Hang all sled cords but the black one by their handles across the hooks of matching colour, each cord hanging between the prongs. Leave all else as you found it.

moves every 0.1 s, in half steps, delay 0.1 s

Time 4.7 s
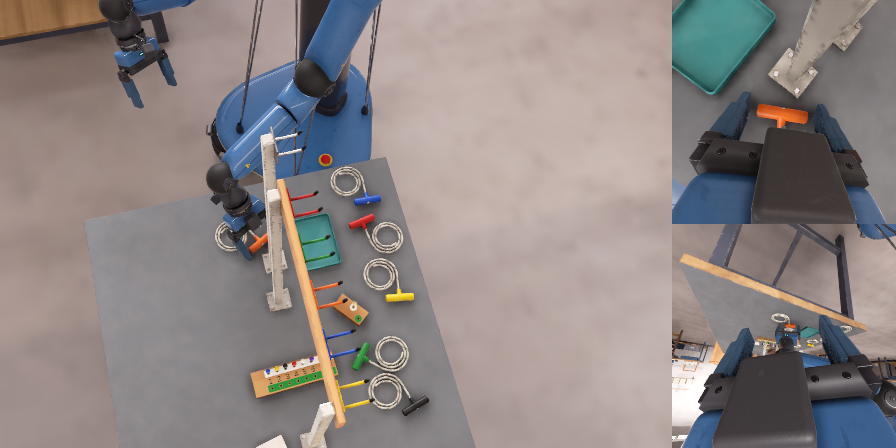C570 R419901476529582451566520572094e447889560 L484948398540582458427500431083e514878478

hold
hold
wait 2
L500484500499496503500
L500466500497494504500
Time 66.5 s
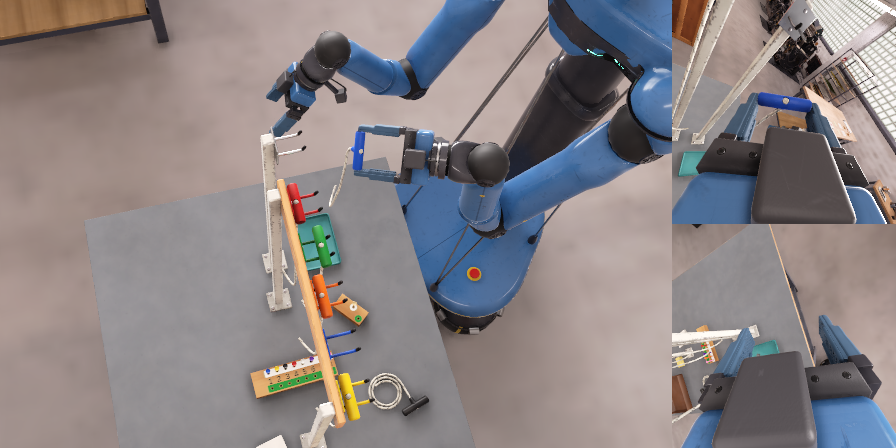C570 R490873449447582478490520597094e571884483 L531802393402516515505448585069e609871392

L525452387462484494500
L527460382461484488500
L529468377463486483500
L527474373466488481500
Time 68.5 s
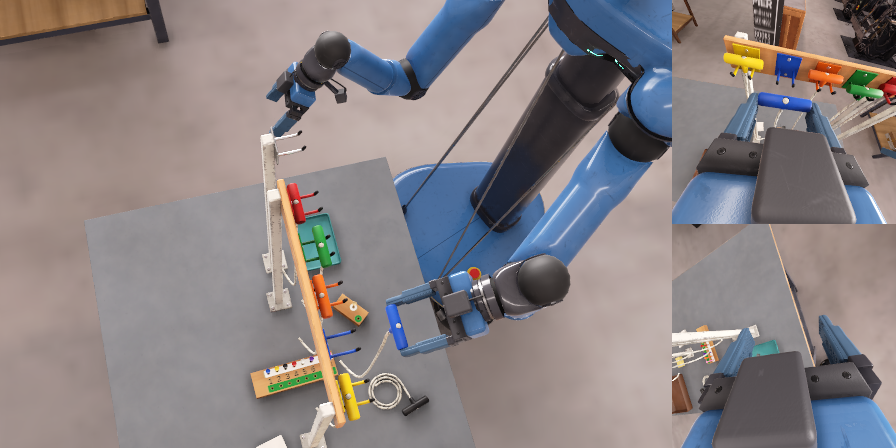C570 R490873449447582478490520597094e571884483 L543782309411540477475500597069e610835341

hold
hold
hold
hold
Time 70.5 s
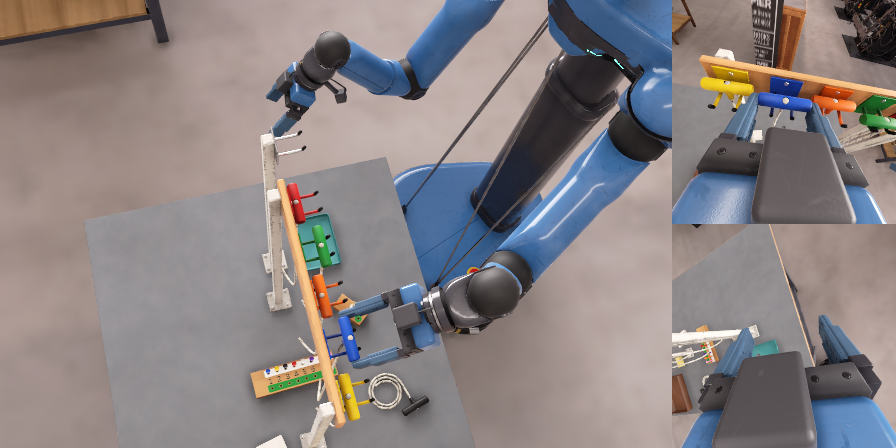C570 R490873449447582478490520597094e571884483 L524785305412541477475500597069e603831346

L500514500502500499506
L500504500500500500500
hold
hold
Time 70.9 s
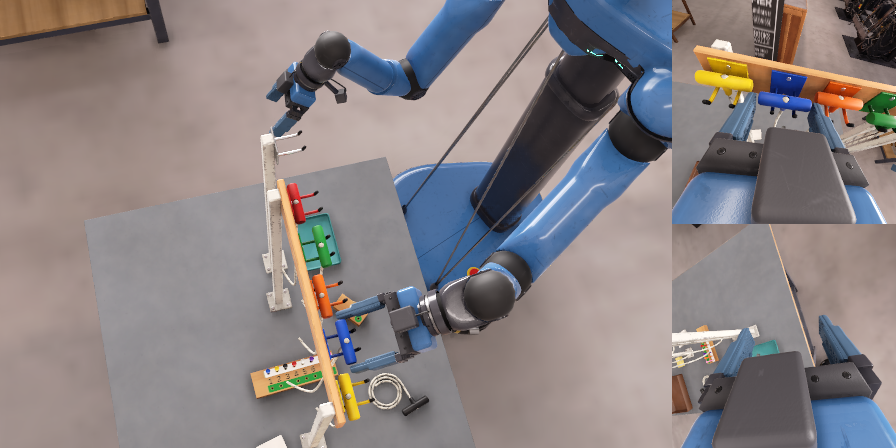C570 R490873449447582478490520597094e571884483 L524788305412541477474500597079e603834346

hold
hold
hold
hold
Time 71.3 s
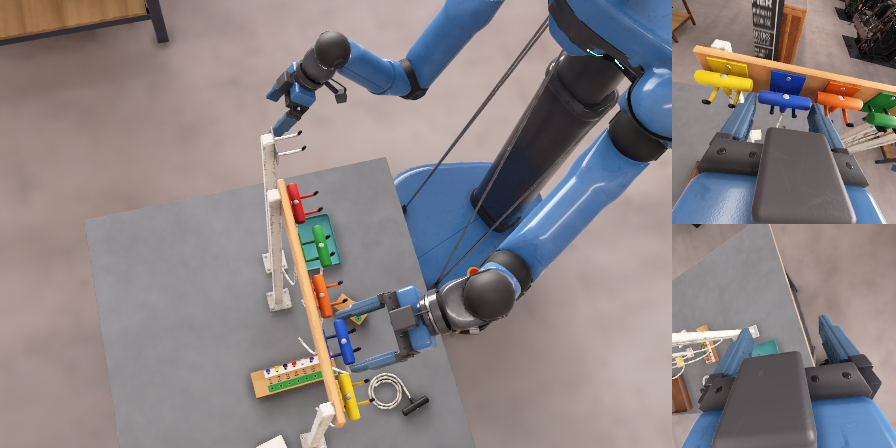C570 R490873449447582478490520597094e571884483 L524788305412541477474500597075e603834347

hold
hold
L515498504
L531496509
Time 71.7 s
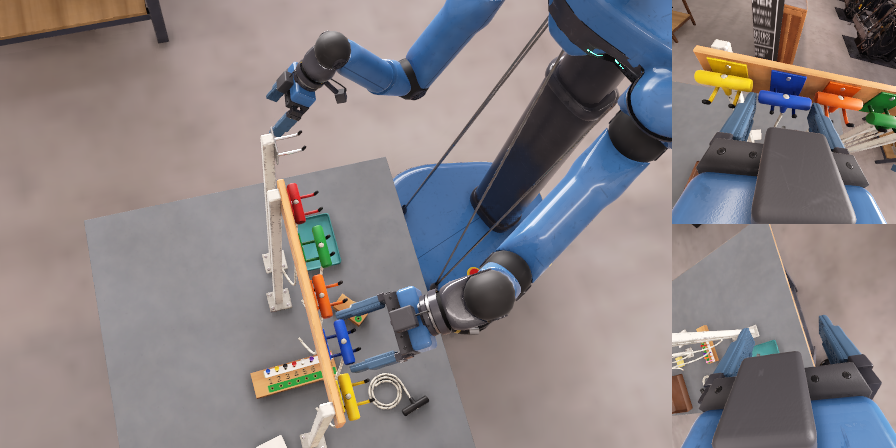C570 R490873449447582478490520597094e571884483 L524788305412541477474500597075e603834346

L551494513
L566492517500500500519
L581490520503500501500
L587492524
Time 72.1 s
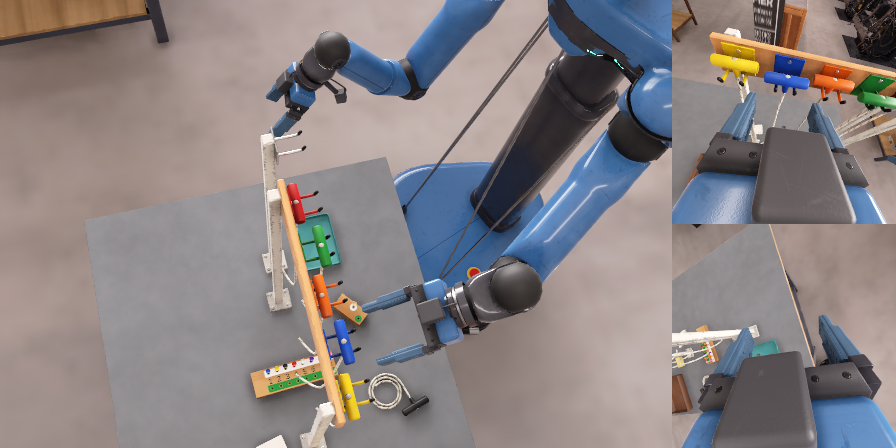C570 R490873449447582478490520597094e571884483 L536787308412541477474500597075e607837345

L581492520
L569492518
L549496514499500498500
L531498509497502499500
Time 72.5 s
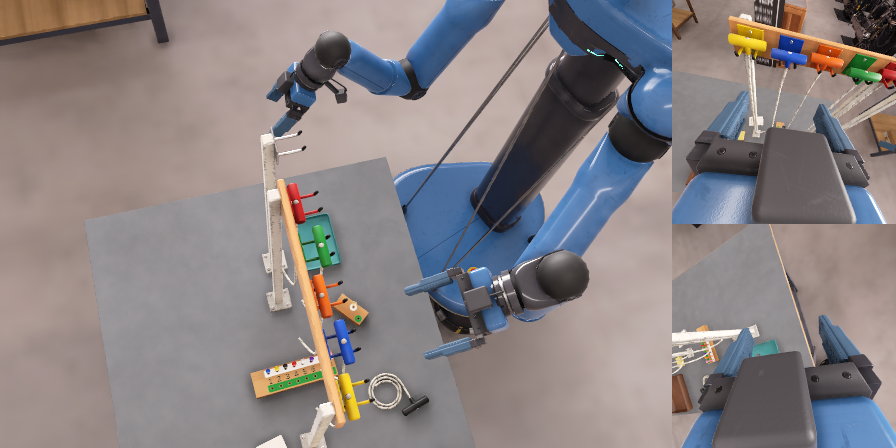C570 R490873449447582478490520597094e571884483 L553785312412540477474499596094e614839341

L515498504
hold
hold
hold
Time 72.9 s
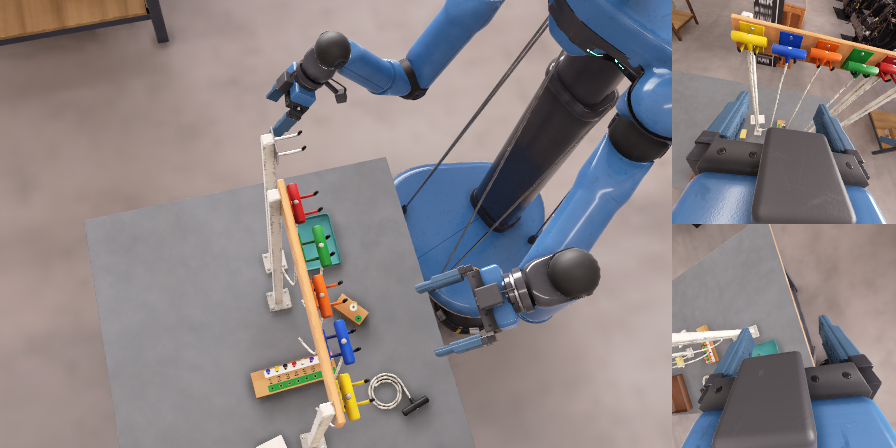C570 R490873449447582478490520597094e571884483 L556785313411540477475500597094e616840339

hold
hold
hold
hold
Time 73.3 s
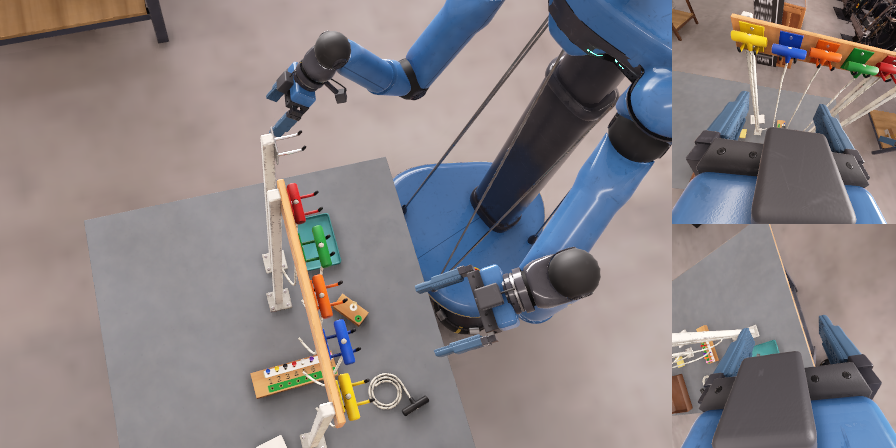C570 R490873449447582478490520597094e571884483 L556785313412541477475500597094e616840339

hold
hold
hold
hold
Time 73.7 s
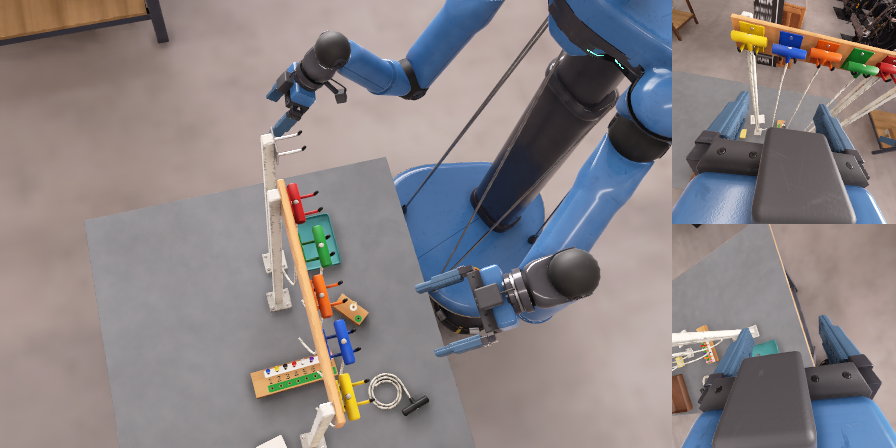C570 R490873449447582478490520597094e571884483 L556785313412541477475500597094e616840339

hold
hold
hold
hold
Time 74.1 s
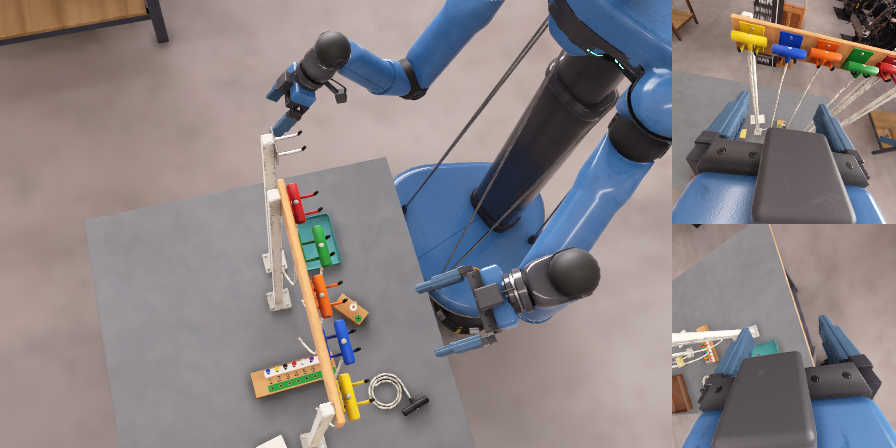C570 R490873449447582478490520597094e571884483 L556785313412541477475500597094e616840339

hold
hold
hold
hold
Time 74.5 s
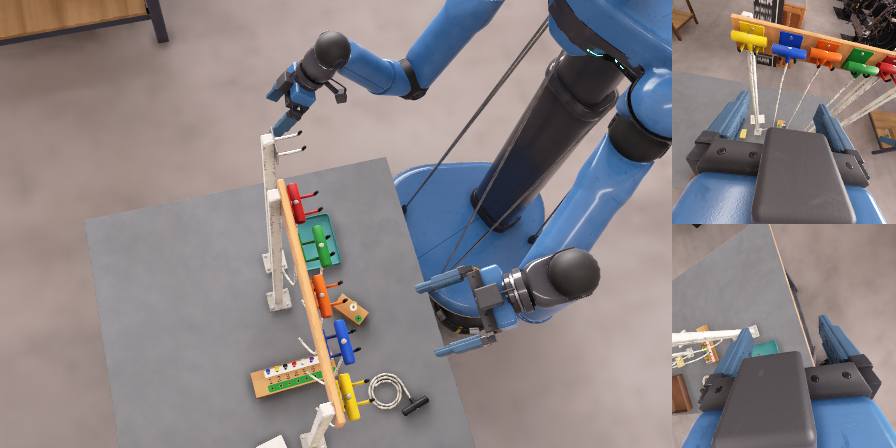C570 R490873449447582478490520597094e571884483 L556785313412541477475500597094e616840339

hold
hold
hold
hold
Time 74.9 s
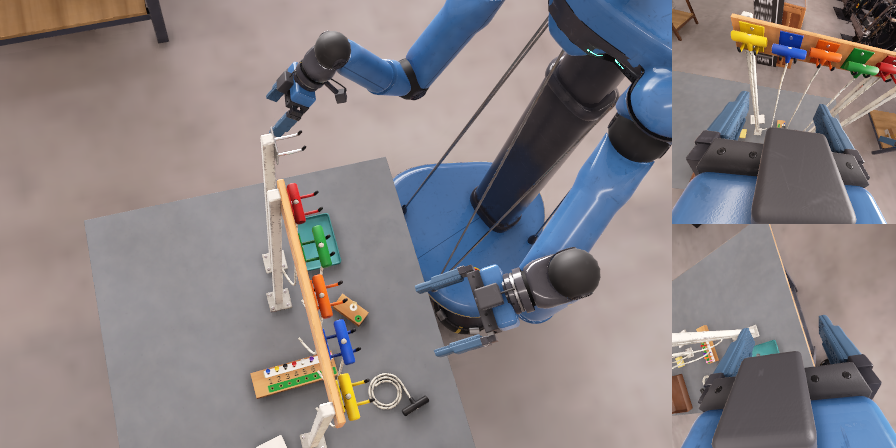C570 R490873449447582478490520597094e571884483 L556785313412541477475500597094e616840339

hold
hold
hold
hold
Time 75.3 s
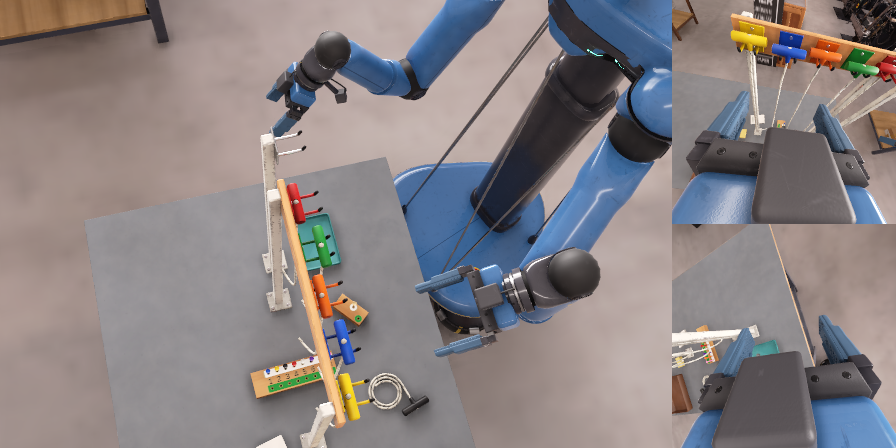C570 R490873449447582478490520597094e571884483 L556785313412541477475500597094e616840339

hold
hold
hold
hold
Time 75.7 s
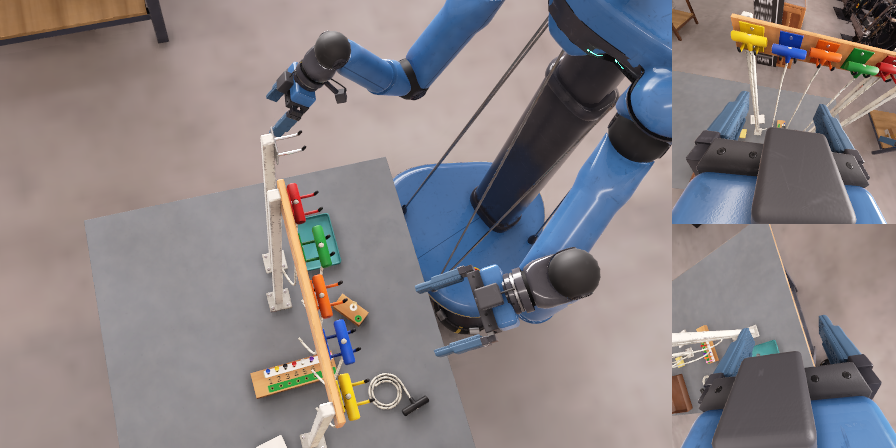C570 R490873449447582478490520597094e571884483 L556785313412541477475500597094e616840339

hold
hold
hold
hold
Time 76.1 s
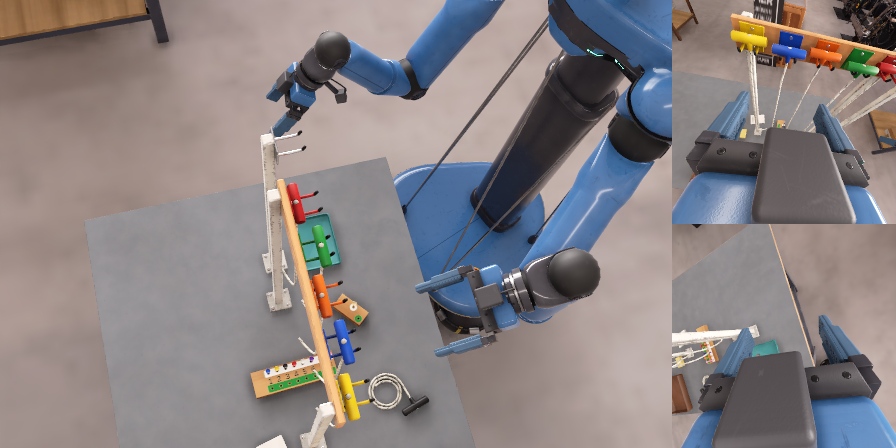C570 R490873449447582478490520597094e571884483 L556785313412541477475500597094e616840339

hold
hold
hold
hold
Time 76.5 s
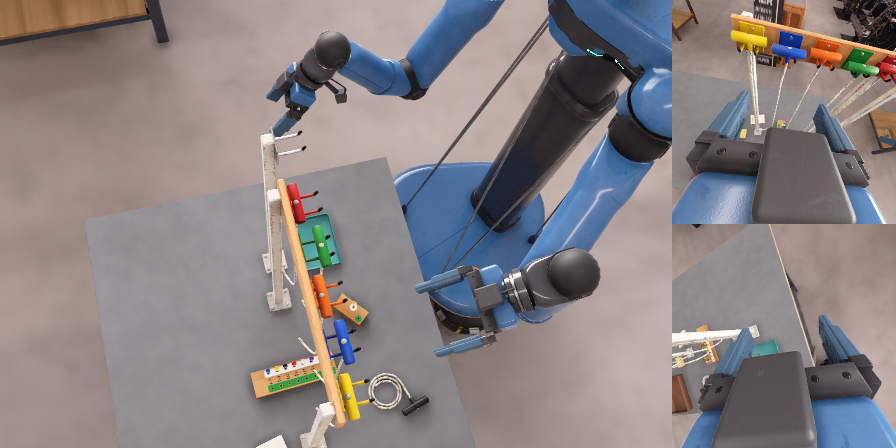C570 R490873449447582478490520597094e571884483 L556785313412541477475500597094e616840339

hold
hold
hold
hold
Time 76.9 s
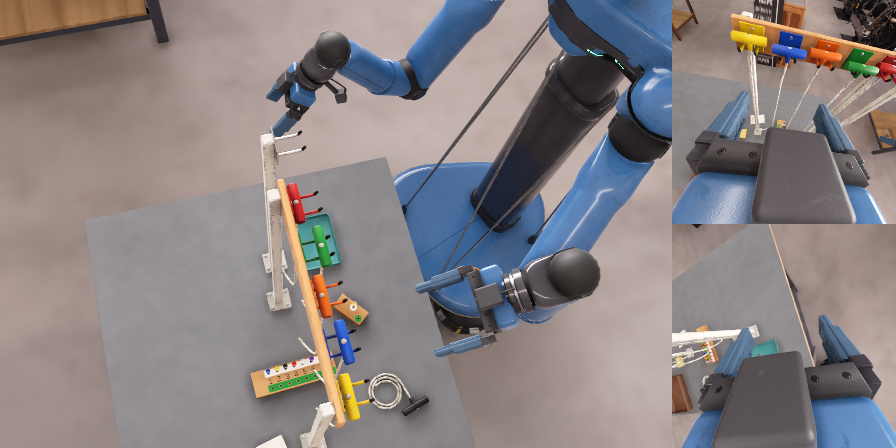C570 R490873449447582478490520597094e571884483 L556785313412541477475500597094e616840339

done
